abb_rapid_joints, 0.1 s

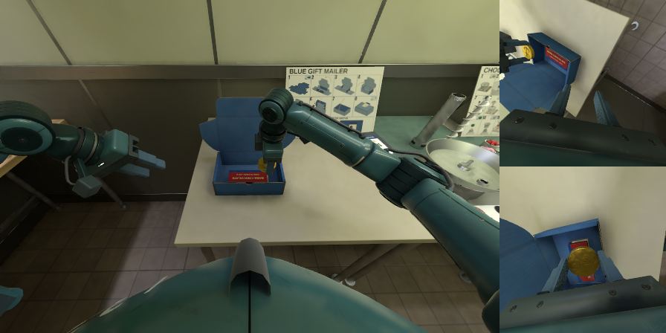R joints 66 18 -63 90 57 -104 -30, 507 -59 123, 16 0 -99, -99 -1 -16, 54. L joints 47 79 -41 131 86 -65 59, 410 238 201, 41 -41 -82, -7 88 -47, 44. Torso joints 405. Base. Head 0 46. Camera 110 0 514, 70 0 -72, 0 -100 0
T_ROB_R: MoveAbsJ [65.8,17.8,-63.0,90.4,57.3,-103.6,-29.8], vmax, fine, tool0;
T_ROB_R: g_MoveTo 54.4;
T_ROB_L: MoveAbsJ [46.7,78.7,-41.0,130.7,86.0,-64.7,58.6], vmax, fine, tool0;
T_ROB_L: g_MoveTo 44.1;
Set_torso [405.1];
Set_base [0.0,0.0,0.0];
Set_head [0.0,45.7];

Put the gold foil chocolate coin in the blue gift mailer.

T_ROB_R: MoveAbsJ [66.6,10.6,-64.6,83.1,55.6,-102.0,-29.0], vmax, fine, tool0;
T_ROB_R: g_MoveTo 51.6;
T_ROB_L: MoveAbsJ [46.7,78.7,-41.0,130.7,86.0,-64.6,58.6], vmax, fine, tool0;
Set_base [0.1,-0.1,0.0];
